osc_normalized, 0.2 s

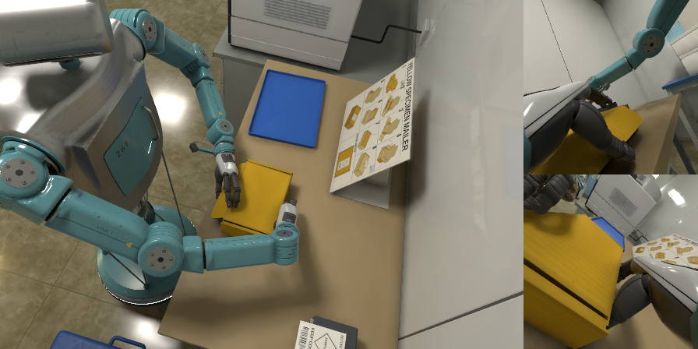R 554 0 875, -6 19 -98, 8 98 19, 89, tips 15 -5 124, 22 98 125, 4 99 125. L 375 7 912, 19 -75 -63, -53 46 -71, 94, tips 15 9 123, 21 -99 126, 4 -101 125. Base. Camera 546 -470 1843, -8 54 -84, 96 26 7

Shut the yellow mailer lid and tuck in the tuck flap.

[0.002, -0.001, 0.002, 0.000, 0.000, 0.000, -0.84, 0.000, 0.000, 0.000, -0.009, 0.001, -0.002, 0.000, 0.000, 0.000, 0.022, -0.001, 0.027, -0.015, -0.021, 0.002, -0.96, 0.000, 0.000, 0.000, 0.000, 0.000, 0.000, 0.000, 0.000, 0.000, 0.000, 0.000, 0.000]
